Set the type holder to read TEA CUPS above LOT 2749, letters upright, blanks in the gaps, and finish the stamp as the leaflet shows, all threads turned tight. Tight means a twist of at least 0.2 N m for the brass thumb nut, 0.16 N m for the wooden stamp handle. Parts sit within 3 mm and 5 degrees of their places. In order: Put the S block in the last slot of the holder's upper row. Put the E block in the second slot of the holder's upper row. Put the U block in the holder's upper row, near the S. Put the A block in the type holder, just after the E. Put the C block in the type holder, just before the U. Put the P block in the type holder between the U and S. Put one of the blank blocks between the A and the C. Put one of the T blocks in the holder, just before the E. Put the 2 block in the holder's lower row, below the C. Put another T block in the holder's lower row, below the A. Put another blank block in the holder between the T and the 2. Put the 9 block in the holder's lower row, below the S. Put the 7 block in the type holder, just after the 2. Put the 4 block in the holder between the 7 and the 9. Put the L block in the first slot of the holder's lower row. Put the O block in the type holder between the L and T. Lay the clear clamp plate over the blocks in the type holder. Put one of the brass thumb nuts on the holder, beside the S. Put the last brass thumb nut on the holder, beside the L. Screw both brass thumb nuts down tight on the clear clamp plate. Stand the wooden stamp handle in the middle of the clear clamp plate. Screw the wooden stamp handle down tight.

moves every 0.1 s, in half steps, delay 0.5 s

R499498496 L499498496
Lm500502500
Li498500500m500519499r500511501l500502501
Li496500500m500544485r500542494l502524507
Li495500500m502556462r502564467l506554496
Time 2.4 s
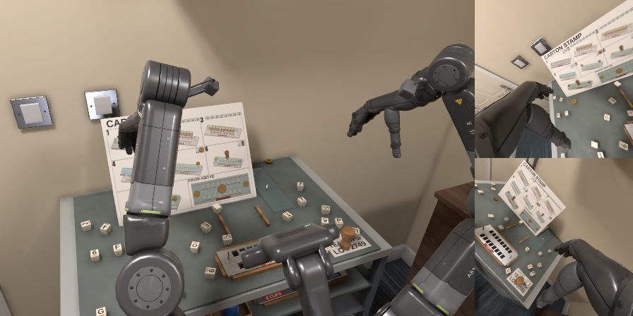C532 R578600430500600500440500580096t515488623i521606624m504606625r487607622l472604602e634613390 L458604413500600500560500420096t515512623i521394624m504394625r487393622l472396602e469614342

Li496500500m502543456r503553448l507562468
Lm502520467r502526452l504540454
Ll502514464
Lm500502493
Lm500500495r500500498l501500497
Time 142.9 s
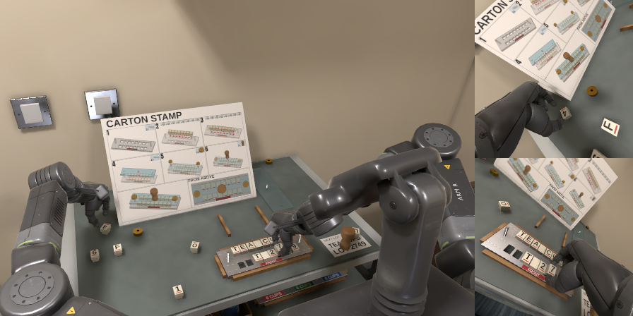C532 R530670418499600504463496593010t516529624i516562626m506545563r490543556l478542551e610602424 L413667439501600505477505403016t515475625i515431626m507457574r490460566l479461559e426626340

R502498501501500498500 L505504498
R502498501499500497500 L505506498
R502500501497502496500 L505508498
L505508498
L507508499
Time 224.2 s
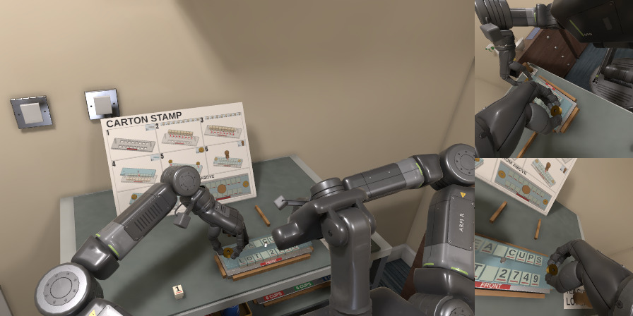C532 R545669430499600501513499599016t516530624i524560625m505562625r489542556l478542551e615608421 L497668411502600501403502525015t515468624i525438625m505437625r490457556l478458550e432645365

R502496496500552500500 L502496496499554502500e544406497
R501498498500522500500
hold
hold
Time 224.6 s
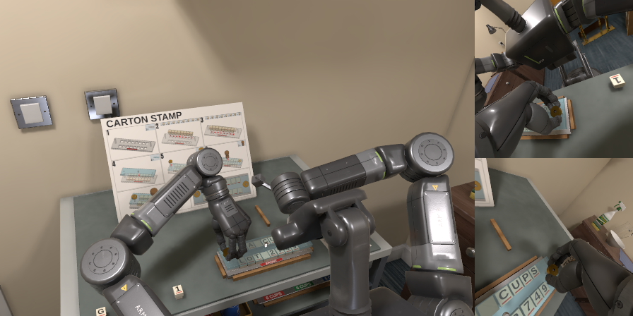C532 R545669430501600501579499561016t514530624i524560625m505563625r489542556l478542551e599601417 L498668411502600499449501586015t514469624i525439625m505437625r490457556l478458550e445639377

hold
hold
hold
L502496496
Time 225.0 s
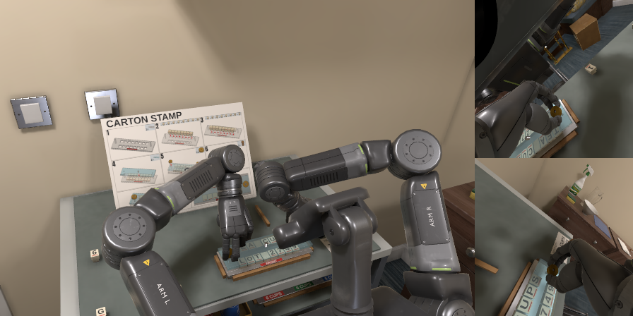C532 R545669430502600501594498533016t514530624i524560625m505563625r489542556l478542551e595600416 L498668411501600498478502598015t514469624i525439625m505437625r490457556l478458550e451627377

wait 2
R502496496500496500500t503520493i498490496m500489496r500501500 L504494497500498500500t501481494i497511496m500510496
R502496496500486500500t501509498i499496499m500495499 L504494497500488500500t501492498i499505499m500504499
R502496496500450500500t500499500i500501500m500501500r500499500 L504496497502450501500t500501500i500499500m500499500e476494475
R502498496500414500500r500499500e548502501 L502496496502412501500e454488453
R502498496500394500500t499498500i500501500m500502500 L501496498501394498500t500501500i500498500m500498500
